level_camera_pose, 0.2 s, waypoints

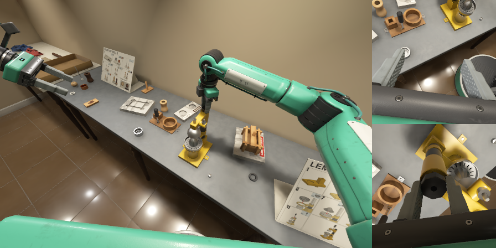R 90 412 503, 0 100 0, 27 0 -96, 33. L -411 251 431, 68 69 25, 34 0 -94, 80. Base. Camera 700, 0 72 70, 100 0 0
R523603376500600500527500404033 L397563358568569525534500406080 B500500500

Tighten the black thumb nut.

R523603376500600500484500401046
